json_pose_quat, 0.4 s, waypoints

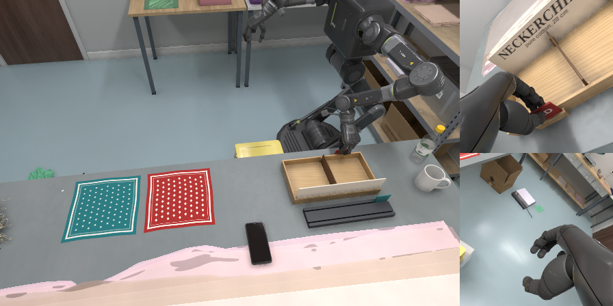R 486 -35 325, -1 0 -100, 100 0 -1, 40, tips 15 19 124, 24 74 125, 6 75 125, -10 40 66, -21 39 59. L 206 519 58, -1 6 -100, -4 -100 -6, 0, tips 15 -39 124, 25 -52 126, 7 -53 125, -10 -43 56, -22 -42 51. Base. Camera 895 1246 1081, -14 -62 -77, -98 21 1
{"right": {"position": [0.486, -0.035, 0.325], "rotation": [0.001, -0.707, -0.707, 0.003], "gripper": 0.040, "thumb": [0.015, 0.019, 0.124], "index": [0.024, 0.074, 0.125], "middle": [0.006, 0.075, 0.125], "ring": [-0.010, 0.040, 0.066], "little": [-0.021, 0.039, 0.059]}, "left": {"position": [0.206, 0.519, 0.058], "rotation": [0.032, -0.999, 0.018, 0.008], "gripper": 0.000, "thumb": [0.015, -0.039, 0.124], "index": [0.025, -0.052, 0.126], "middle": [0.007, -0.053, 0.125], "ring": [-0.010, -0.043, 0.056], "little": [-0.022, -0.042, 0.051]}, "base": [0.000, 0.000, 0.000]}

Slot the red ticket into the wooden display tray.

{"right": {"gripper": 0.041, "ring": [-0.010, 0.041, 0.066]}, "left": {"position": [0.206, 0.519, 0.057], "rotation": [0.032, -0.999, 0.018, 0.007], "gripper": 0.002, "thumb": [0.015, -0.037, 0.124], "index": [0.025, -0.055, 0.126], "middle": [0.007, -0.055, 0.125], "little": [-0.021, -0.041, 0.051]}}
